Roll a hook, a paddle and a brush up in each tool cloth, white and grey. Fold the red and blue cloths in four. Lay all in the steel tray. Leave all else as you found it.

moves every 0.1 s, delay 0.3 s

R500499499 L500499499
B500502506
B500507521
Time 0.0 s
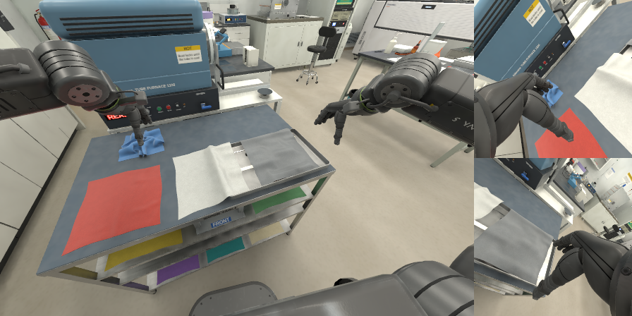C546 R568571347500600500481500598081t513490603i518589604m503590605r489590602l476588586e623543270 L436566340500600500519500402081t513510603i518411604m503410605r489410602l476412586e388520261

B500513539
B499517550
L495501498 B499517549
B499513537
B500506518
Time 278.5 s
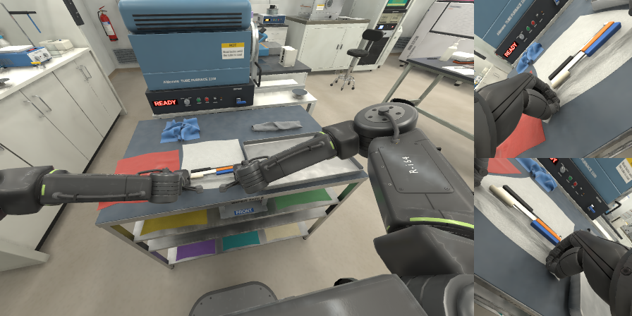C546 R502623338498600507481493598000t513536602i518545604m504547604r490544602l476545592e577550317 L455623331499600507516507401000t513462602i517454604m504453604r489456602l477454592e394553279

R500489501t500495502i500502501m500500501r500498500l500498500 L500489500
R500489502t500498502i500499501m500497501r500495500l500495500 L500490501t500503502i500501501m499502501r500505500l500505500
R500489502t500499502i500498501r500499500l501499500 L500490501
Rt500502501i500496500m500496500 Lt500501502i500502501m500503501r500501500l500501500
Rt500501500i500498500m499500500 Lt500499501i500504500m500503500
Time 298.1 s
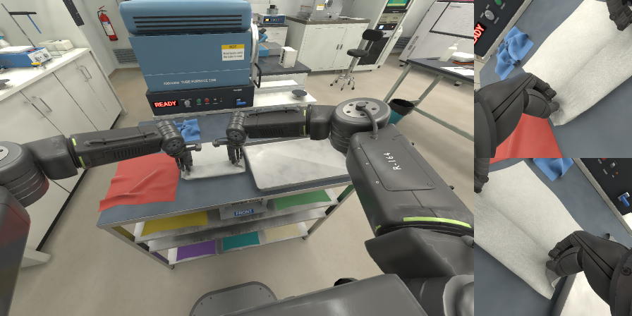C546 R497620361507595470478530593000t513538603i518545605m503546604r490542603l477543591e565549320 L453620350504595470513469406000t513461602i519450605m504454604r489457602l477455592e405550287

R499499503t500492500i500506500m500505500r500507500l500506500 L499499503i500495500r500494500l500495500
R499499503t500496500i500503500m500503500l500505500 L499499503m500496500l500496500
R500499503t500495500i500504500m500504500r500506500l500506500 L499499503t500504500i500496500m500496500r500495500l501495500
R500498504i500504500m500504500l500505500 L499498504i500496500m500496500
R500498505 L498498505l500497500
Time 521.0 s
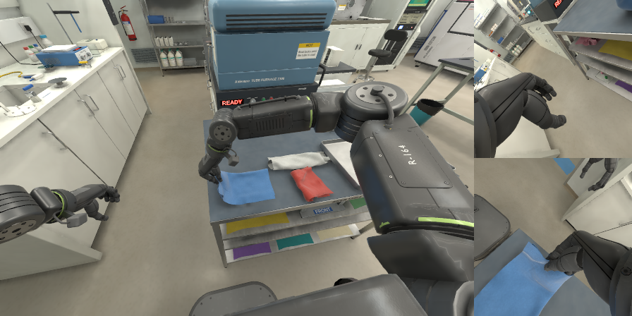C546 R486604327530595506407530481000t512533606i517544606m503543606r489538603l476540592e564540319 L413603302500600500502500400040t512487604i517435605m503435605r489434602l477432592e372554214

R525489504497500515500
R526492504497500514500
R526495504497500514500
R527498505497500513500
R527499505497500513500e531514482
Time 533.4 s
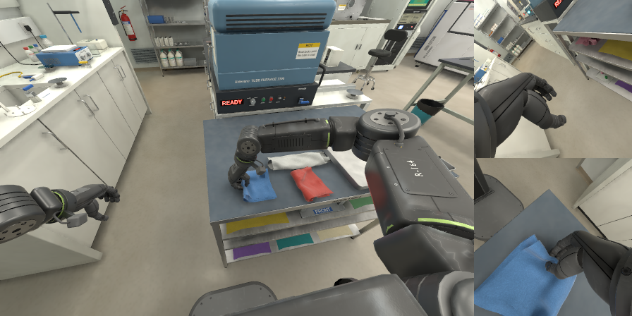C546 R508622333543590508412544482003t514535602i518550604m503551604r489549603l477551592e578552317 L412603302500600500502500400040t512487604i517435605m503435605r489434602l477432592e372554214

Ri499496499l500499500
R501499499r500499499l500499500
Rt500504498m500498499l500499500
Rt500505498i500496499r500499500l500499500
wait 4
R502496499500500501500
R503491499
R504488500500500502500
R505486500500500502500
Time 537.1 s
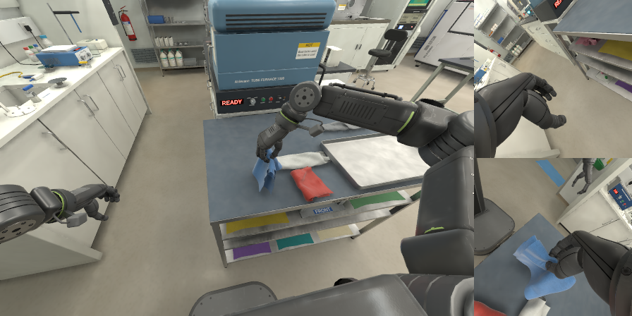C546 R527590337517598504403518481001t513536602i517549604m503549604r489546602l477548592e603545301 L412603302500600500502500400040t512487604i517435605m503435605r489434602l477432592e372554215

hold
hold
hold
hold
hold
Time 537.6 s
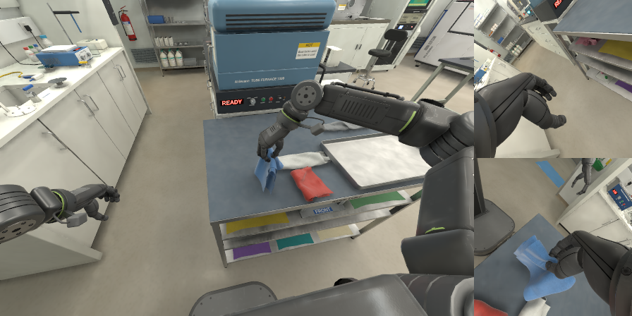C546 R528589337517598503403517481001t513536602i517549604m503549604r489546602l477548592e603545301 L412603302500600500502500400040t512487604i517435605m503435605r489434602l477432592e372554215

hold
hold
hold
hold
hold
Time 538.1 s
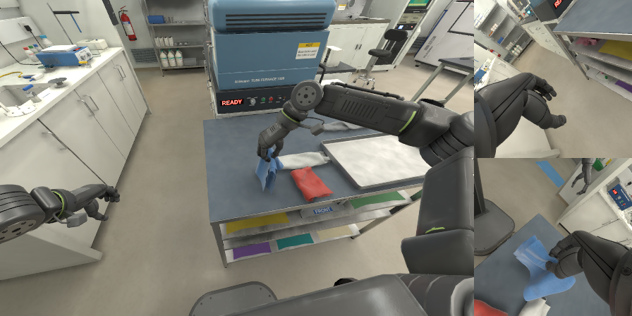C546 R528589337517598503403518481001t513536602i517549604m503549604r489546602l477548592e603545301 L412603302500600500502500400040t512487604i517435605m503435605r489434602l477432592e372554215

hold
hold
hold
hold
hold
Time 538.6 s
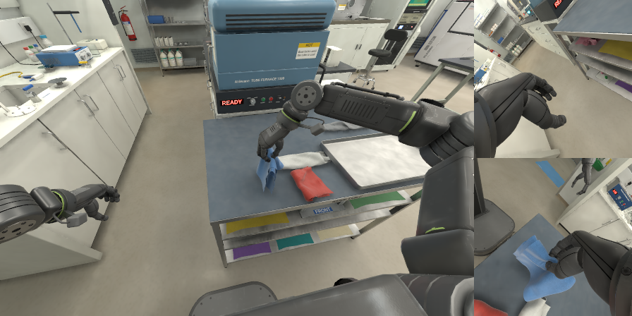C546 R528589337517598503403518481001t513536602i517549604m503549604r489546602l477548592e603545301 L412603302500600500502500400040t512487604i517435605m503435605r489434602l477432592e372554214

hold
hold
hold
hold
hold
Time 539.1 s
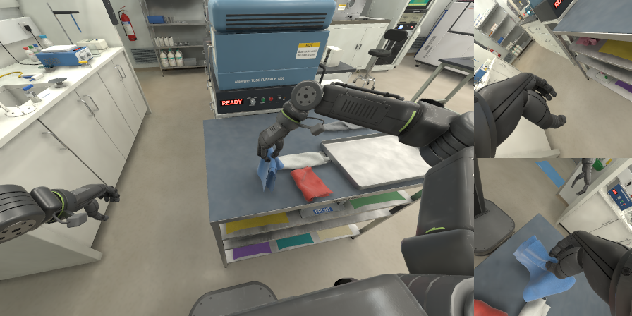C546 R528589337517598503403518481001t513536602i517549604m503549604r489546602l477548592e603545301 L412603302500600500502500400040t512487604i517435605m503435605r489434602l477432592e372554214

hold
hold
B499496500
B497488500
B494477500
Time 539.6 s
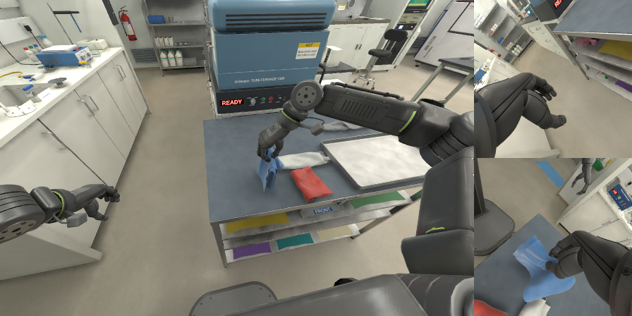C546 R528589337517598503403518481001t513536602i517549605m503549604r489546602l477548592e603545301 L412603302500600500502500400040t512487604i517435605m503435605r489434602l477432592e372554214

B491466500
B488456501
B486447501
B484440501
B483436500
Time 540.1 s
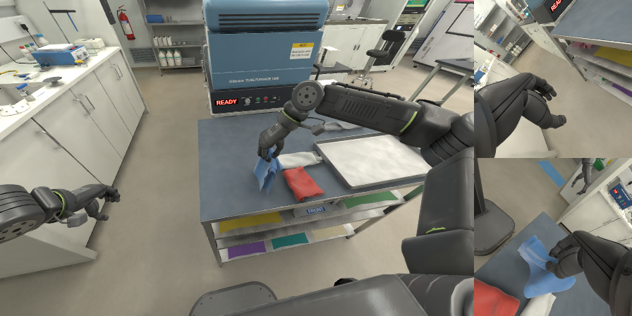C546 R529589337517598503403518481001t513536602i517549605m503549604r489546602l477548592e602545301 L413603302500600500502500400040t512487604i517435605m503435605r489434602l477432592e371554215

B483433500
B483432501
B482433501
B483436501
B484440500
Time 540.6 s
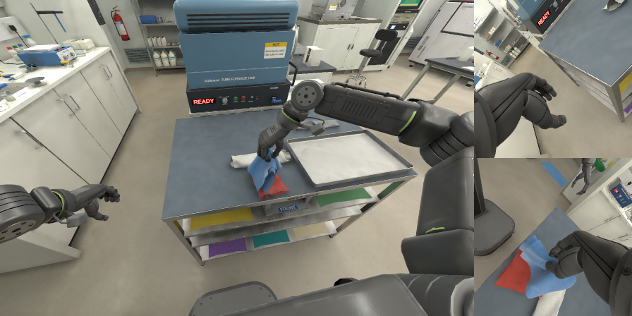C546 R528589337517598503403518481001t513536602i517549605m503549604r489546602l477548592e600545301 L412603302500600500502500400040t512487604i517435605m503435605r489434602l477432592e368554215

B486447500
B488456500
B491466501
B494476501
B497487500
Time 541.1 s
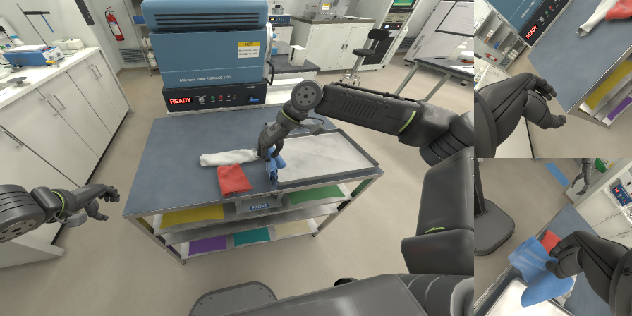C546 R528589337517599503403517481001t513536602i517549605m503549604r489546602l477548592e600545301 L412603302500600500502500400040t512487604i517435605m503435605r489434602l477432592e369554215

hold
hold
hold
hold
hold
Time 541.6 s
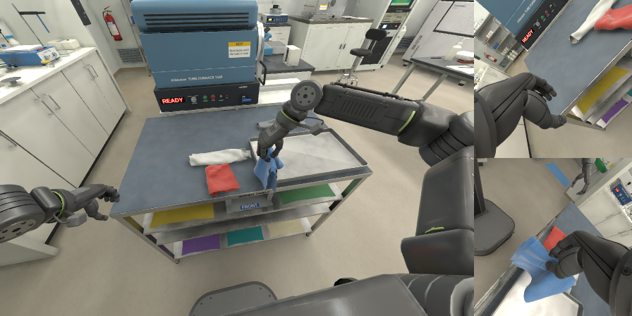C546 R527589337517598503403517481001t513536602i517549605m503549604r489546602l477548592e603545301 L412603302500600500502500400040t512487604i517435605m503435605r489434602l477432592e371554214

hold
hold
hold
hold
hold
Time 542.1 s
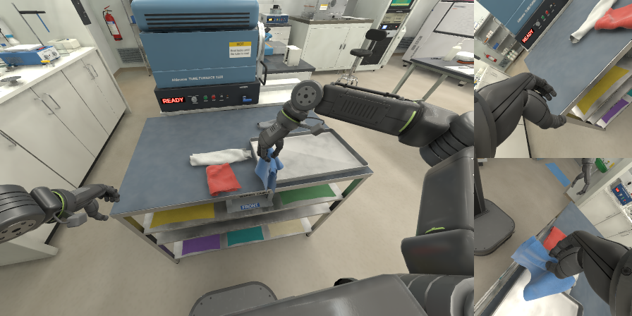C546 R528589337517598503403517481001t513536602i517549605m503549604r489546602l477548592e603545301 L412603302500600500502500400040t512487604i517435605m503435605r489434602l477432592e372554215

hold
hold
hold
hold
hold
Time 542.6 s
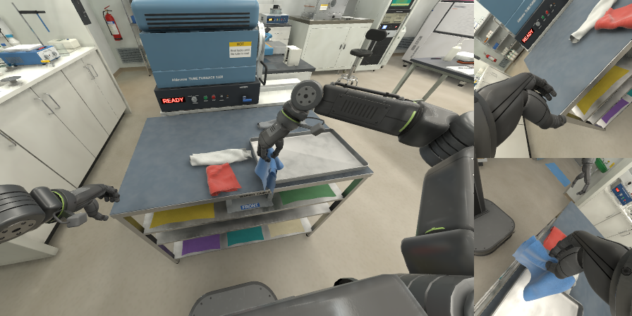C546 R528589337517598503403518481001t513536602i517549605m503549604r489546602l477548592e603545301 L412603302500600500502500400040t512487604i517435605m503435605r489434602l477432592e372554215

hold
hold
hold
hold
R504500497500507500500
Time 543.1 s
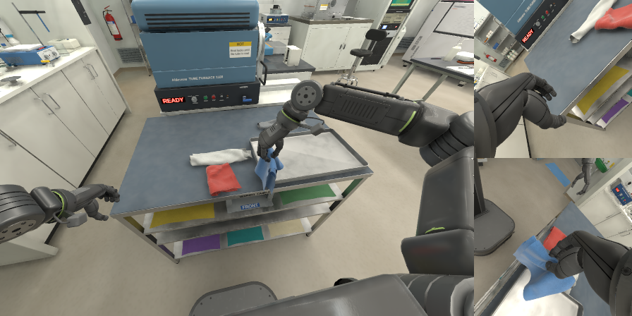C546 R528589337517598503403518481001t513536602i517549605m503549604r489546602l477548592e603545301 L412603302500600500502500400040t512487604i517435605m503435605r489434602l477432592e372554215

R507500495500515499500
R511500494499521499500
R512499493499524499500
R512499493499524499500
R512500493499524499500
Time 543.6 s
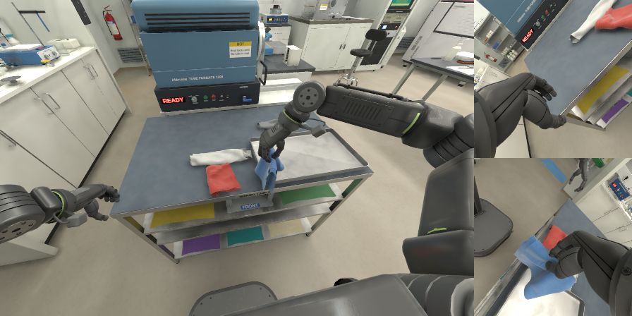C546 R529589336518598502402518489001t513536602i517549605m503549604r489546602l477548592e604545300 L412603302500600500502500400040t512487604i517435605m503435605r489434602l477432592e372554214

R512500493499524499500
R513500493499525499500
R513500493500525499500
R513500493500525499500
R512500493500525499500
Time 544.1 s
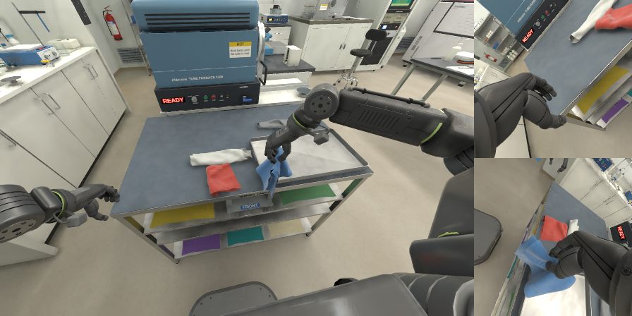C546 R533590334519598494404519519001t513536602i517549605m503549604r489546602l477548592e610546294 L412603302500600500502500400040t512487604i517435605m503435605r489434602l477432592e372554215

R512500493499525499500
R512500493499525498500
R512500493499525498500e509499488
R513500493499524498500e507498489
R513500493499524499500e508499488
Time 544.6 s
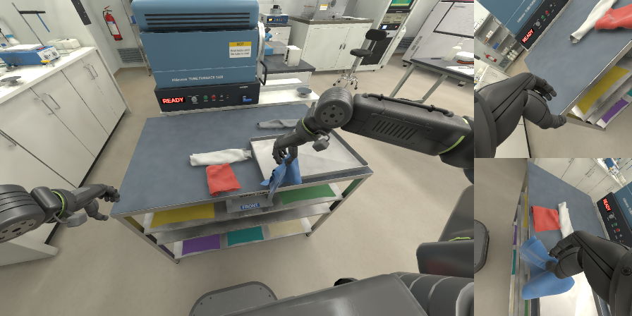C546 R538590331517598488416521549001t513536602i517549605m503549604r489546602l477548592e614546289 L412603302500600500502500400040t512487604i517435605m503435605r489434602l477432592e372554215

R513500493499524499500e507500489
R513500492499525499500e507500489
R512500493500525499500
R512500492500525498500
R512500493499525498500
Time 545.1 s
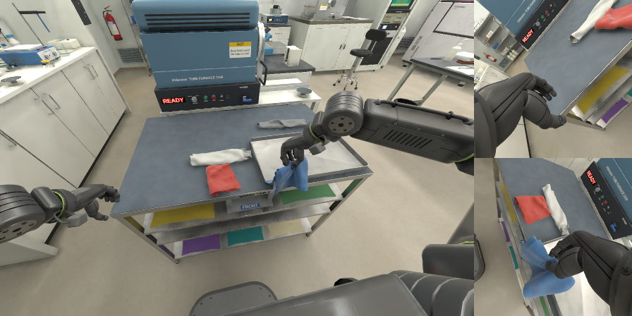C546 R543590329514597481436523573001t513536602i517549604m503549604r489546602l477548592e617546284 L412603302500600500502500400040t512487604i517435605m503435605r489434602l477432592e372554215

R513500493499525498500
R513500493499525499500
R512501493499523499500
R509505495498517499500
R506510497497510499500
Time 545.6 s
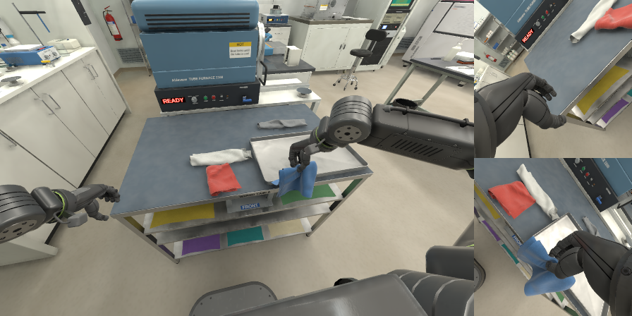C546 R547590326509597476464525590001t513536602i517549604m503549604r489546602l477548592e619547281 L412603302500600500502500400040t512487604i517435605m503435605r489434602l477432592e372554215

R503514499496505498500
R501517500495502498500
R500518501495500499500e495497507
R499517502495500499500e496499508
R498514508496500499500e494498511
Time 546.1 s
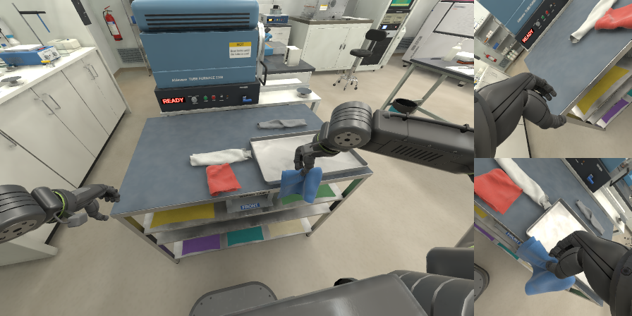C546 R550593325506596472481529594001t513536602i517549604m503549604r489546602l477548592e620548280 L412603302500600500502500400040t512487604i517435605m503435605r489434602l477432592e372554215

R497510514496500499500e491497515
R496508520
R496506522497500500500
R495506523498500500500e487493518
R496506523498500500500e486493518
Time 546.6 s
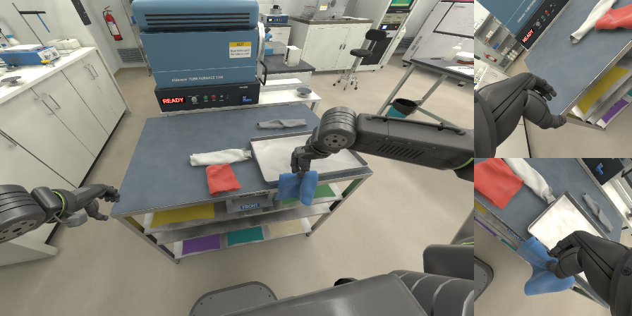C546 R549599327507594466482535592001t513536602i517549604m503549604r489546602l477548592e618547284 L412603302500600500502500400040t512487604i517435605m503435605r489434602l477432592e372554215

R495506524498500499500e485492519
R496506524
R496507524499500499500
R496509523498500500500
R495511523498500500500
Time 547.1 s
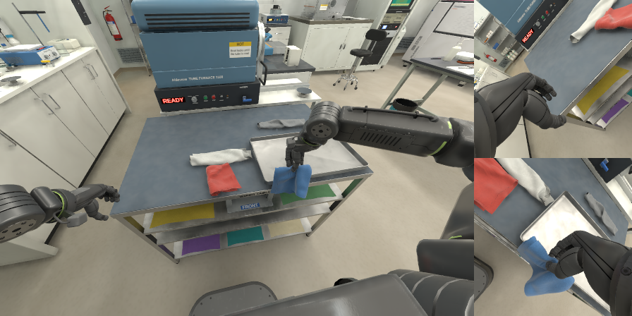C546 R548601335507592463482538591001t513536602i517549604m503549604r489546602l477548592e613545290 L412603302500600500502500400040t512487604i517435605m503435605r489434602l477432592e372554215

R495512524498500500500
R495513524
R496512522499500500500
R497509516
hold
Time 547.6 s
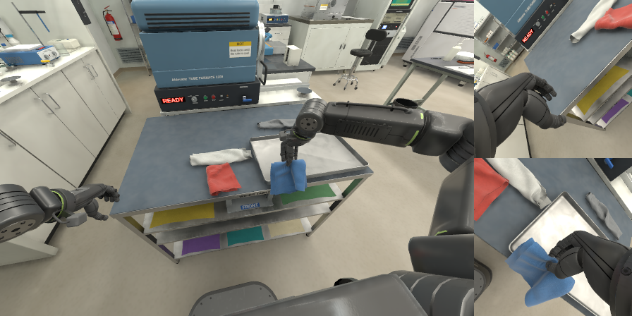C546 R546605346508591460482541589001t513536602i517549604m503549604r489546602l477548592e607544297 L412603302500600500502500400040t512487604i517435605m503435605r489434602l477432592e372554215

hold
hold
hold
hold
hold
R499503506
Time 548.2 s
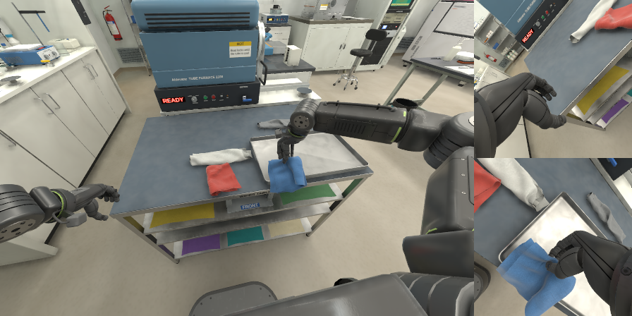C546 R545608351508591459482542589001t513536602i517549604m503549604r489546602l477548592e604545301 L412603302500600500502500400040t512487604i517435605m503435605r489434602l477432592e372554214

R497506514499500500500
R496510520
R495511523
R496512523499500499500e481501515
R496511523
R496510521
R496510519
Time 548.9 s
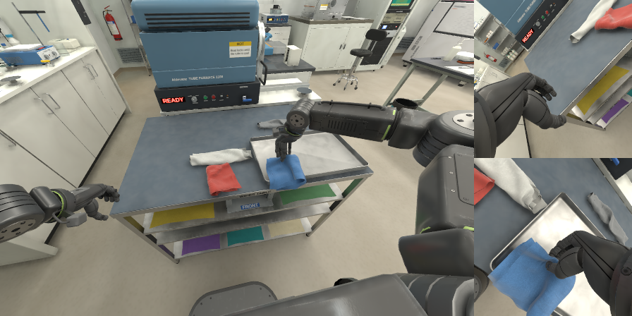C546 R544611356508590458482543589001t513536602i517549604m503549604r489546602l477548592e600546304 L412603302500600500502500400040t512487604i517435605m503435605r489434602l477432592e372554214

R497510517
R497509517
R497509516
R497509515
R498506511
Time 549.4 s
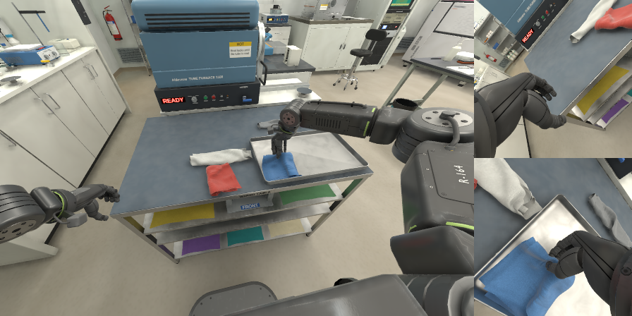C546 R542615364509590457483544588001t513536602i517549604m503549604r489546602l477548592e593548309 L412603302500600500502500400040t512487604i517435605m503435605r489434602l477432592e372554214

R499504506
hold
hold
hold
R500501500
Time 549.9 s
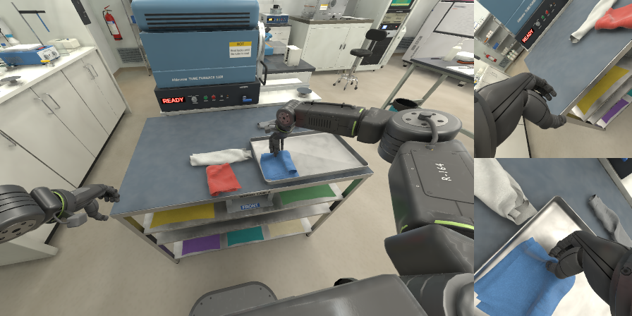C546 R541618369509590457483544588001t513536602i517549604m503549604r489546602l477548592e589550312 L412603302500600500502500400040t512487604i517435605m503435605r489434602l477432592e372554214

R500502501
R500504502
R500504502
R500503501
hold
hold
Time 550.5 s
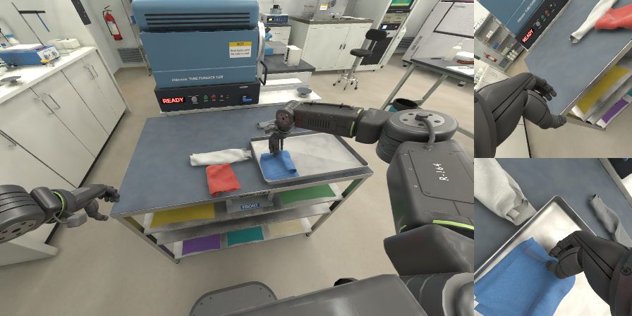C546 R541619370509590457483544588001t513536602i517549604m503549604r489546602l477548592e588550312 L412603302500600500502500400040t512487604i517435605m503435605r489434602l477432592e372554214

hold
R500500500
R500500501501500501500i500496499
R500499502502500501500t500502500i500497499m500499500r500501500l500501500
R500499502t500494501i500501500m500502500r500505500l500505500
R500499502502500501500t500490502i500504501m500504501r500507500l500506500
R500499502503500500500t500490502l500506500
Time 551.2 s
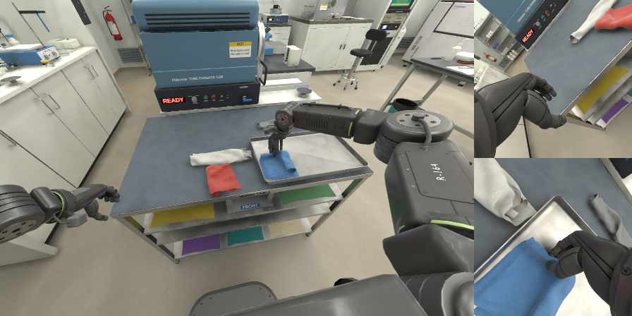C546 R541620371509590457483544588001t513536602i517549605m503549604r489546602l477548592e588551312 L412603302500600500502500400040t512487604i517435605m503435605r489434602l477432592e372554214

R500499502504500501500t500491502i500506501m500505501r500506500l500506500
R500499502504500501500t500496500i500503500m500502500r500503500l500503500
R500498503505500501500t500495500i500505500m500504500r500505500l500505500
R499498503505500501500t500499500i500501500m500501500r500501500l500502500
R499498503506500501500t500495500i500505500m500505500r500505500l500505500
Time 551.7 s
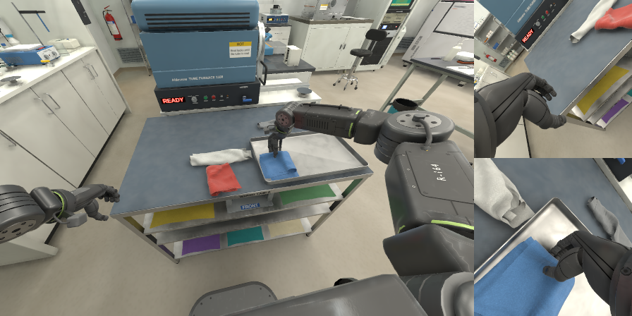C546 R541620372508591460482541589014t513526604i518553605m503553605r489553602l477555592e588551312 L412603302500600500502500400040t512487604i517435605m503435605r489434602l477432592e372554214

R500499502505500501500t500498500i500502500m500502500r500502500l500502500
R500499503505500501500t500495500i500505500m500505500r500505500l500505500
R500499503505500501500t500498500i500501500m500502500r500502500l500502500
R500498503505500501500t500495500i500505500m500505500r500505500l500505500
R500498503505500501500t500498500i500502500m500502500r500502500l500501500
